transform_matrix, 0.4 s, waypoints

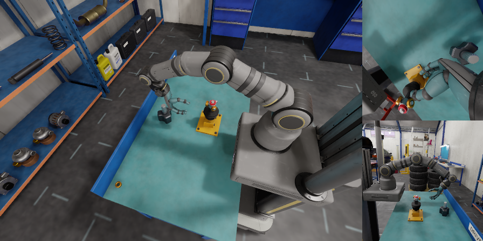R 421 -59 164, -96 -12 -23, 22 13 -97, 46, tips 12 10 104, 18 68 105, 3 69 105. Base. Camera 266 417 747, 21 -55 -81, -95 -31 -4
matrix: -0.145 0.219 -0.965 0.421 0.984 0.130 -0.119 -0.059 0.099 -0.967 -0.235 0.164; gripper: 0.046; thumb: 0.012 0.010 0.104; index: 0.018 0.068 0.105; middle: 0.003 0.069 0.105
base: 0.000 0.000 0.000

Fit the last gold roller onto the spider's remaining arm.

matrix: -0.455 0.479 -0.751 0.499 0.874 0.403 -0.272 0.062 0.172 -0.780 -0.602 0.170; index: 0.018 0.069 0.105
